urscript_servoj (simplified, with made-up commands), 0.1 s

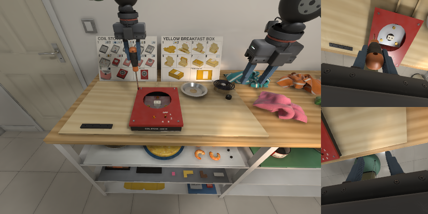R joints 128 69 -102 134 108 -94 65, 528 -300 264, 14 0 -99, 0 -100 0, 50. L joints 135 37 -120 110 122 -79 61, 686 121 280, 1 0 -100, 0 -100 0, 32. Torso joints 589. Base. Camera 145 -1 476, 75 1 -66, 2 -100 0
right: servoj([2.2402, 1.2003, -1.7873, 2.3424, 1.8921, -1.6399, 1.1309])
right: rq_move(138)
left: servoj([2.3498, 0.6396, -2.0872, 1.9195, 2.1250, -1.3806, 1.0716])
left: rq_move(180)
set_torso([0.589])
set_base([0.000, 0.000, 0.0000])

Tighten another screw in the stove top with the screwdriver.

left: servoj([2.3933, 0.5870, -2.1724, 1.8660, 2.1695, -1.3400, 1.5004])
left: rq_move(202)
set_base([0.000, 0.000, -0.0002])
